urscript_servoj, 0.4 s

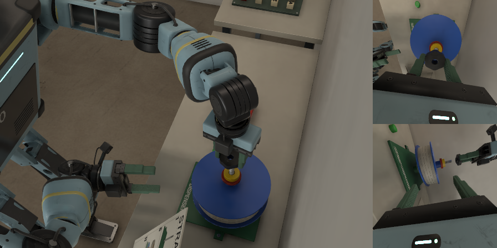R joints 87 8 -128 109 -34 -103 -153, 435 23 113, 97 25 1, -1 0 100, 88. L joints 106 7 -74 53 76 -100 123, 619 72 236, 1 0 -100, 98 -20 1, 47. Torso joints 458. Base. Camera 717 -393 1020, -23 54 -81, 95 32 -5
servoj([1.5116, 0.1363, -2.2354, 1.9037, -0.5862, -1.7999, -2.6739]) # right
rq_move(51) # right
servoj([1.8451, 0.1214, -1.2839, 0.9258, 1.3329, -1.7370, 2.1433]) # left
rq_move(147) # left
set_torso([0.458])
set_base([0.000, 0.000, 0.0000])

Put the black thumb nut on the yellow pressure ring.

servoj([1.5101, 0.1364, -2.2359, 1.9023, -0.5863, -1.7993, -2.6728]) # right
servoj([1.8496, 0.1208, -1.3160, 0.9094, 1.3543, -1.7124, 2.1326]) # left
rq_move(170) # left
set_base([0.000, 0.000, -0.0001])
